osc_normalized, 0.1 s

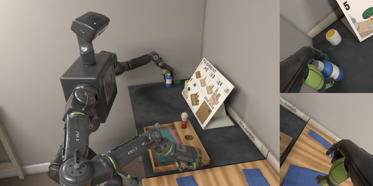R 473 -283 145, 26 1 -97, 96 9 26, 41, tips 15 8 124, 15 85 125, 7 44 74, -10 40 66, -21 39 59. L 373 633 63, 0 -1 -100, -94 -33 0, 36, tips 15 -21 124, 21 -73 126, 4 -70 125, -13 -65 122, -28 -67 109. Base. Camera 396 -945 880, -14 85 -51, 99 12 -7

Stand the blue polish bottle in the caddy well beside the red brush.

[0.000, 0.000, 0.000, 0.000, 0.000, 0.000, 0.14, 0.000, 0.000, 0.000, 0.000, 0.000, 0.000, 0.000, 0.000, 0.000, 0.000, 0.000, 0.000, 0.000, 0.000, 0.000, 0.000, 0.000, 0.000, 0.000, 0.000, 0.000, 0.55, 0.000, 0.000, 0.000, 0.000, 0.000, 0.000, 0.000, 0.000, 0.000, 0.000, 0.000, 0.000, 0.000, 0.000, 0.000, 0.000, 0.000, 0.000]
